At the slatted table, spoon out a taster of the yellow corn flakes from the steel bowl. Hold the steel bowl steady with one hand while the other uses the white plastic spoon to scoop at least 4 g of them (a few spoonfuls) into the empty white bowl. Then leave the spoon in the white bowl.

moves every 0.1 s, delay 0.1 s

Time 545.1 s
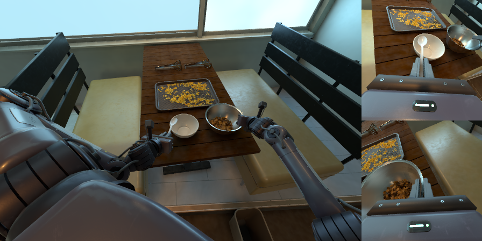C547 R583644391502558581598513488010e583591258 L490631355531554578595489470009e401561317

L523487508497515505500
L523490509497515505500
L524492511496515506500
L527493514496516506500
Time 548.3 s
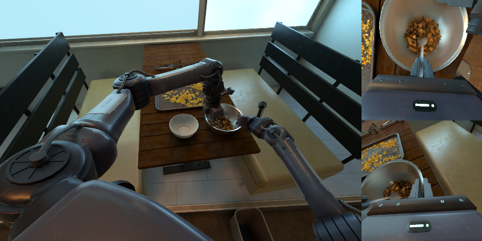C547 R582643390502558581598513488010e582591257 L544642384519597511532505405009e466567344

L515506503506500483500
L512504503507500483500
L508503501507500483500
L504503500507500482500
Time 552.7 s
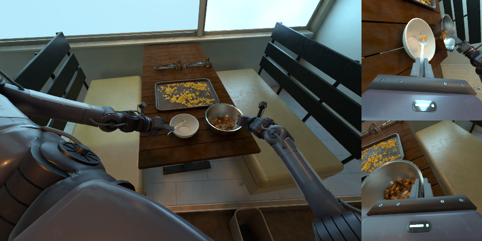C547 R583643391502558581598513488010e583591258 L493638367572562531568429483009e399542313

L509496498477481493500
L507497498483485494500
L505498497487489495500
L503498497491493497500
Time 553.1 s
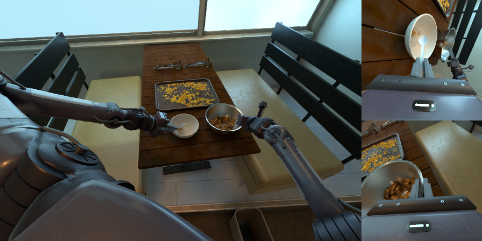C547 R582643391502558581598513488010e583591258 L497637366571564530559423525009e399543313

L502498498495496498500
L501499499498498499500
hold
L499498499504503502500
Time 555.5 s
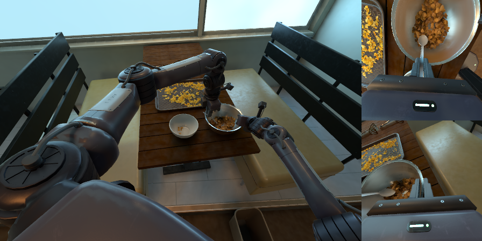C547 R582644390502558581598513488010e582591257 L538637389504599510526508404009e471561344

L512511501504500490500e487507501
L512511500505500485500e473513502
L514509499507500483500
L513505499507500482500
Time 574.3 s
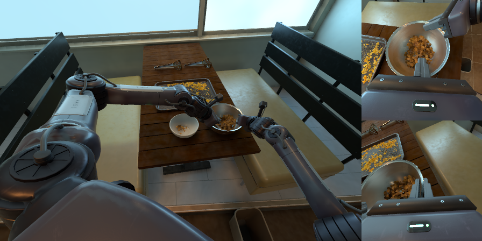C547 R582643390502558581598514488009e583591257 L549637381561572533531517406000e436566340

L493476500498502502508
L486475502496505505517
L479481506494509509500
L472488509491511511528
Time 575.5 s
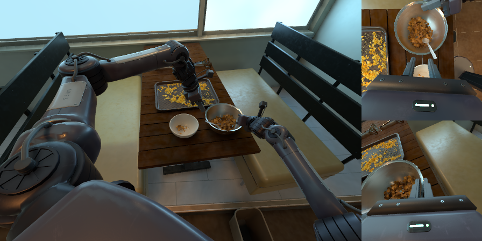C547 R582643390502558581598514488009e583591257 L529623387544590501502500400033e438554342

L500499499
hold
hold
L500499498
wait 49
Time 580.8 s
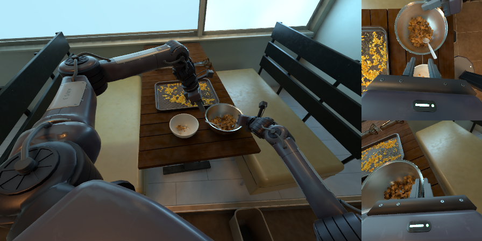C547 R582643390502558581598514488009e583591257 L529623387544590501502500400033e438554342

hold
hold
hold
hold
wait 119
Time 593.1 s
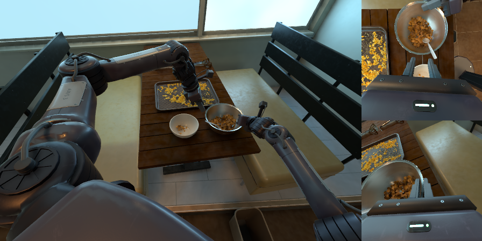C547 R582643390502558581598514488009e583591257 L529623387544590501502500400033e438554342

hold
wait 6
L503501494500497503500
L505504490500494505495
L509506485501490508500
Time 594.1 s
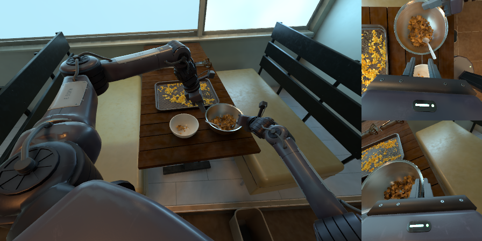C547 R582643390502558581598513488009e583591257 L530623386541591503505500400033e439554342

L510507481501488510492
L510507481501487511500
L509507482501488510500
L507505487501492507500
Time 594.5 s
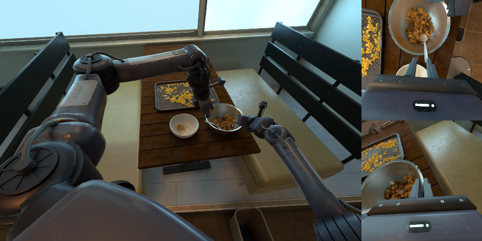C547 R582643390502558581598514488009e583591257 L534627379526596510523504403025e446554344

L503502492500495504500
L501500495500497502500
hold
hold
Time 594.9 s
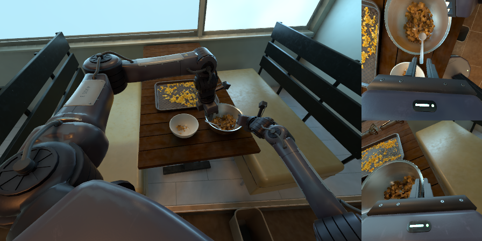C547 R582643390502558581598514488009e583591257 L535628376520597512530506405025e451554345

L500499499
hold
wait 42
L500500498500500500497
L502505498
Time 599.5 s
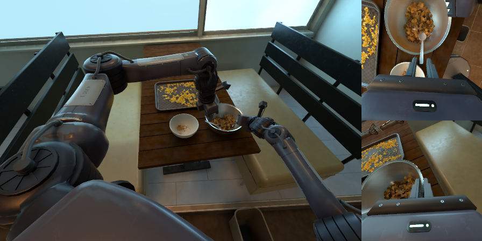C547 R582643390502558581598514488009e583591257 L535628376520597512530506405025e452554345

L503510499500499500500
L503513499500498501500
L503513499
L503511499
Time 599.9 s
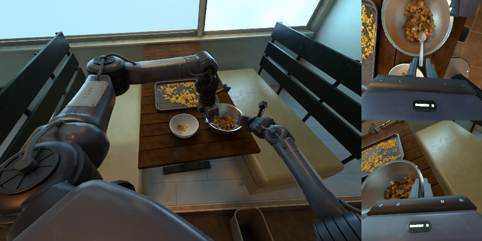C547 R582643390502558581598514488009e583591257 L536632376519597512531506405022e453555345

L502509499
L501508499
L501506499500499500497
hold
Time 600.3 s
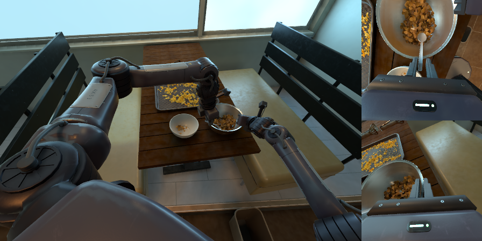C547 R582643390502558581598514488009e583591257 L537637376519597512531506405022e455557345

hold
hold
L500499499501501500481
hold
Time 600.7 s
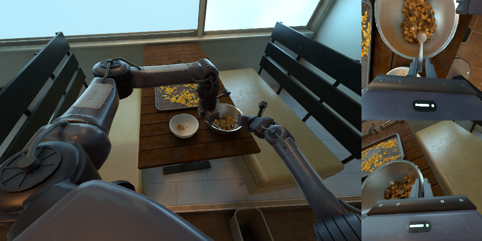C547 R582643390502558581598514488009e583591257 L537638376519597512532506405019e455558345

L500499498500500500500
hold
hold
hold
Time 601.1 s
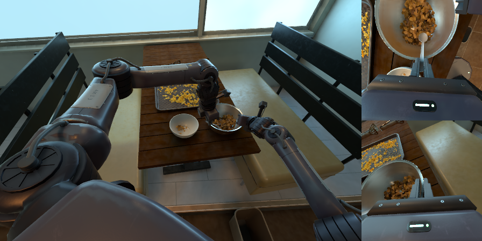C547 R582643390502558581598514488009e583591257 L537638376519597513531506405010e455558345

hold
L500491499
L500483499500500498500
L499481501502500493500
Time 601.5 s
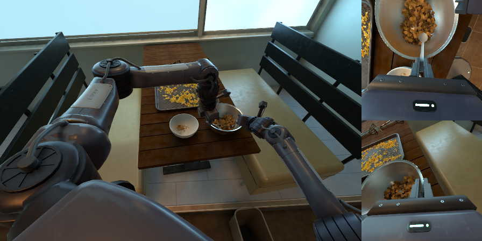C547 R582643390502558581598514488009e583591257 L537637376519597512531506405010e455557345

L498482502503499487500
L498484503503499484500
L497487504504499483500e463503491
L498489504504500482500e464503489
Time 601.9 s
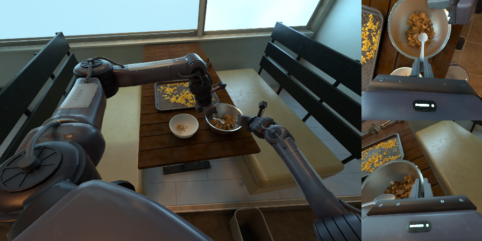C547 R582643390502558581598514488009e583591257 L537629378535592516533504406010e443557343

L499490504503500483500e470503489
L499492503502500488500
L499494501502500493500
L500497499501500496500
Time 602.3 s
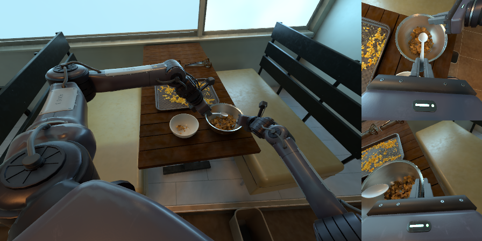C547 R582643390502558581598513488009e583591257 L536625380555581520534500406009e429558339

hold
L500499499
hold
L499499498500499501500
L496500497499499505500
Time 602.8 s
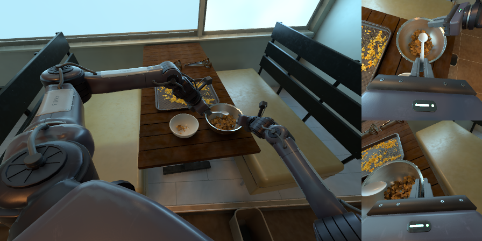C547 R582643390502558581598514488009e583591257 L536624381558579521534500406009e427558338

L494501496497499510500
L490503496493499518500
L488505495490499526500
L494507496489499529500
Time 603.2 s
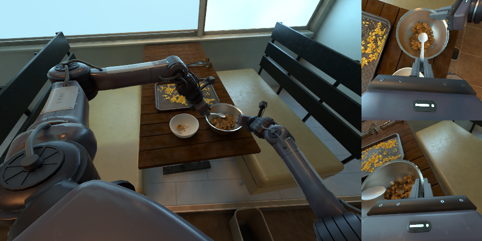C547 R582643390502558581598513488009e583591257 L533625380545588517536500407009e433556341

L501509498490500528500e577481513
L506510499492500523500e573480505
L508509502495499516500e564488497
L508510501497500511500e553493493
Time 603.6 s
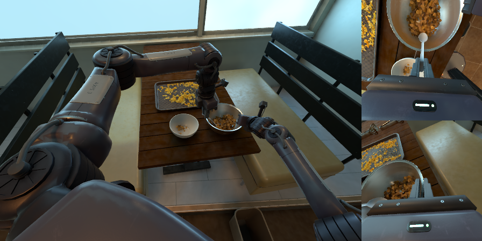C547 R582643390501559581598514488009e583591257 L532630379507600503536500407009e462549345

L508510502499500506500
L508511502501500498500
L508513501503500492500
L509510502504500490500
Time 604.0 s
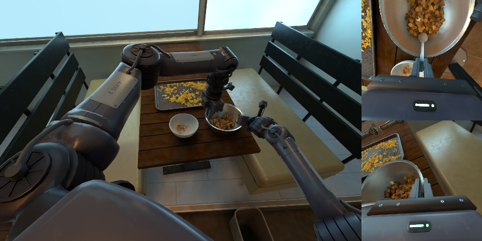C547 R582643390502558581598514488009e582591257 L536634381498600500536501407009e475548344

L512508503504500489500
L513510503505500487500
L510511502506500486500
L510510502506500485500
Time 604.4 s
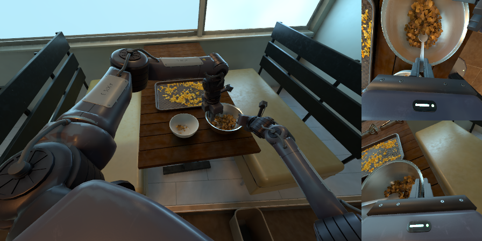C547 R582643390502558581598514488009e583591257 L541639383515599507537501407010e466551345

L511509503505500485500
L510507502506500484500
L508506501507500483500
L506505501507501482500
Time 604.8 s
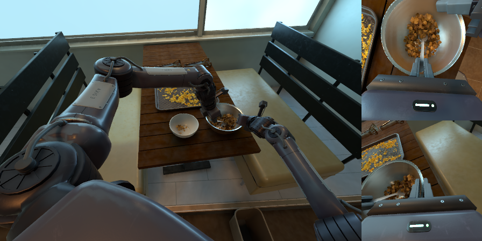C547 R582643390502558581598513488009e583591257 L546643384537592515537501407010e454557345

L504502500506501482500
L502494499506500483500
L498486498506500485500
L495482497505500487500
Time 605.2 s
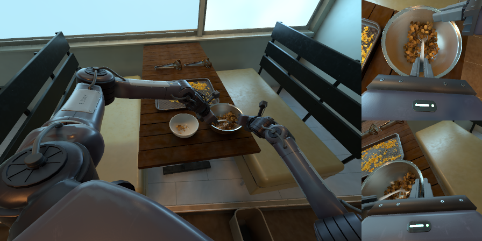C547 R582643390502558581598513488009e583591257 L547644385559577523536500407010e441562342

L493482496504500488500
L493488495505500487500
L494493496506500484500
L494495496506500483500
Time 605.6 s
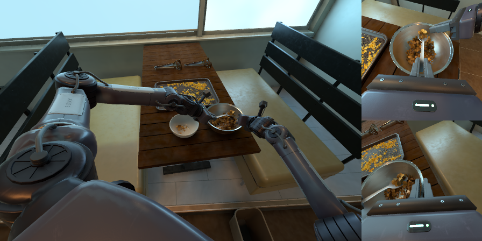C547 R582643390502558581598513488009e583591257 L545637384573562528536500407010e429563338

L494495497506500484500
L496496497505500488500
L498497498503500492500
L499497499502500496500
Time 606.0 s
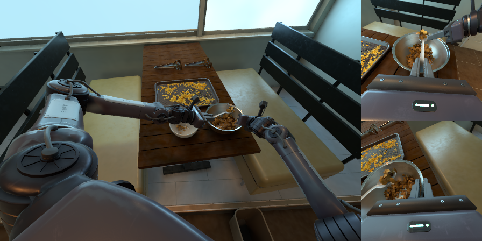C547 R582643390502558581598513488009e583591257 L542635383585541533536499407010e424567334

hold
hold
hold
hold
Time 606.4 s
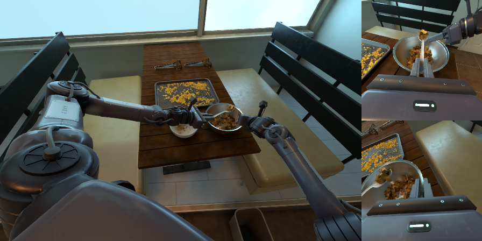C547 R582643390502558581598514488009e583591257 L542635383586538533536499407010e423567334

hold
hold
hold
hold
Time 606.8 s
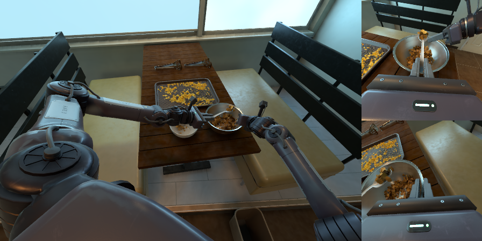C547 R582643390502558581598514488009e583591257 L542635383586538533536499407010e423567334

hold
hold
hold
hold
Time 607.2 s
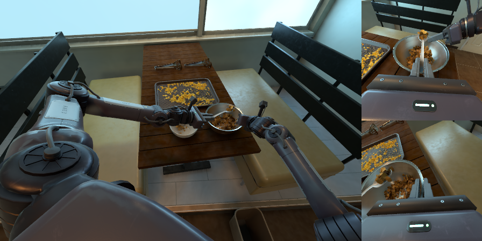C547 R582643390502558581598514488009e583591257 L542635383586538533536499407010e423567334

hold
hold
hold
hold
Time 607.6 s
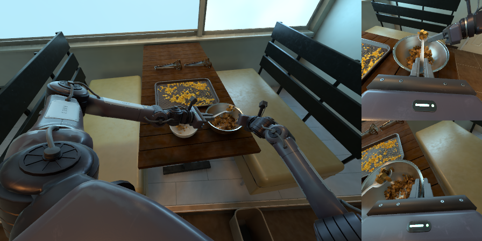C547 R582643390502558581598514488009e583591257 L542635383586538533536499407010e423567334

hold
hold
hold
hold
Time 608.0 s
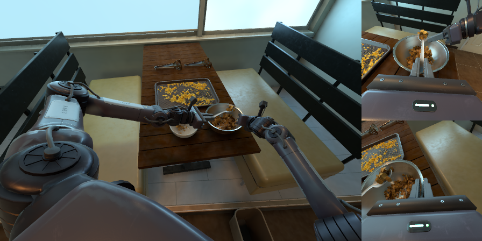C547 R582643390502558581598514488009e583591257 L542635383586538533536499407010e423567334

hold
hold
hold
hold
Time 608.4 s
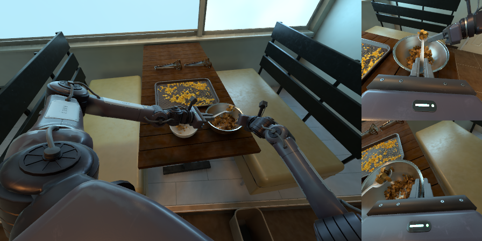C547 R582643390502558581598514488009e583591257 L542635383586538533536499407009e423567334

hold
hold
hold
hold
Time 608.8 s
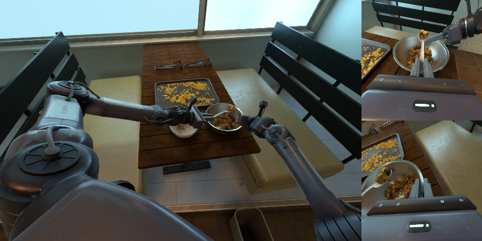C547 R582643390502558581598514488009e583591257 L542635383586538533536499407009e423567334

hold
hold
hold
hold
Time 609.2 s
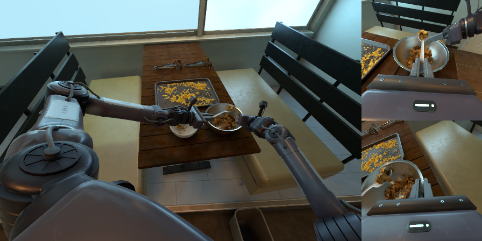C547 R582643390502558581598514488009e583591257 L542635383586538533536499407009e423567334

hold
hold
hold
L491500497
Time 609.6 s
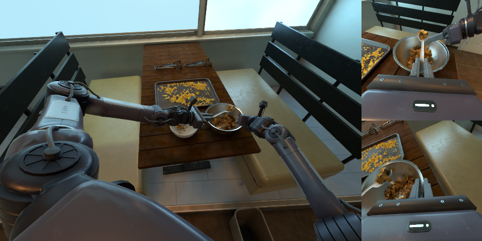C547 R582643390502558581598514488009e583591257 L542635383586538533536499407009e423567334

L481501495
L470502493499500500500
L463502491
L460502491500499500500
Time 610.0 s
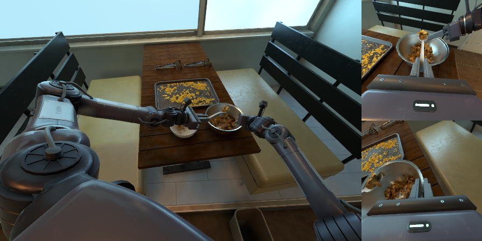C547 R582643390502558581598514488009e583591257 L534636382586538533536499407010e418565331

L460502491
L459503491
L459503491500500500500
L459502492
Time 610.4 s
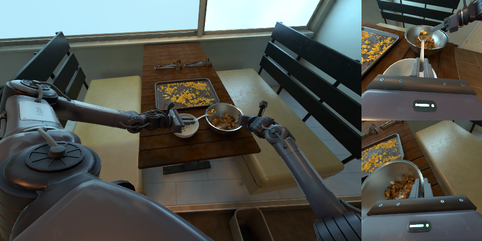C547 R582643390502558581598513488009e583591257 L516637378586538534537499407010e408560324

L460502491499499501500
L460503491
L460503491499499500500
L465502489492496499500
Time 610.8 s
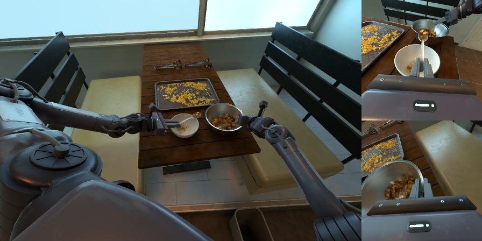C547 R583643390502558581598513488009e583591258 L498639375585539535539498408010e400554317

L473501487484491499500
L489500485475486498500
L503499484466481497500
L510497485461477495500
